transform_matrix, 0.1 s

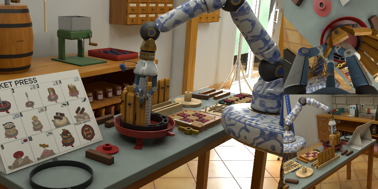R 414 390 186, 3 6 -100, 38 -92 -5, 7, tips 0 -21 146, 7 2 145, -5 2 144. Base. Camera -416 1544 572, 57 -78 -25, -80 -59 4
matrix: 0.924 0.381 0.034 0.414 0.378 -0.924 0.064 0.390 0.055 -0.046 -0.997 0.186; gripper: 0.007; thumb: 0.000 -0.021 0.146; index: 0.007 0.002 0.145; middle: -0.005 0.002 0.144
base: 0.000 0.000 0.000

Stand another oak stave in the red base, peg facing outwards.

matrix: 0.924 0.381 0.035 0.414 0.378 -0.923 0.065 0.390 0.057 -0.047 -0.997 0.186; gripper: 0.000; thumb: -0.001 -0.008 0.141; index: 0.003 -0.004 0.142; middle: 0.003 -0.009 0.136
